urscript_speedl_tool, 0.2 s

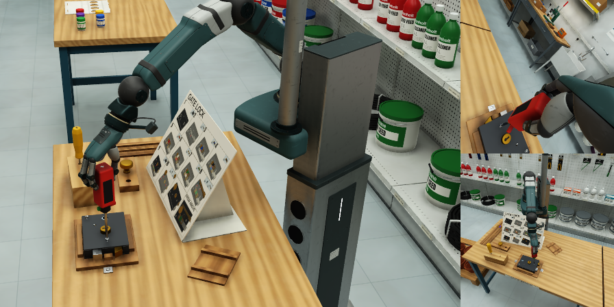R -290 851 1378, 0 100 4, -75 2 -66, 36, tips 15 21 124, 23 72 125, 7 72 125. Base. Camera 1080, 2 48 87, 100 -3 0

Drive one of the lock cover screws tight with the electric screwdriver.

speedl(in_tool([0.004, 0.001, 0.012, 0.00, 0.00, 0.00]), a=5)
rq_move(198)
set_thumb([0.000, 0.000, 0.000])
set_index([0.000, 0.000, 0.000])
set_middle([0.000, 0.000, 0.000])
set_base([0.000, 0.000, 0.00])
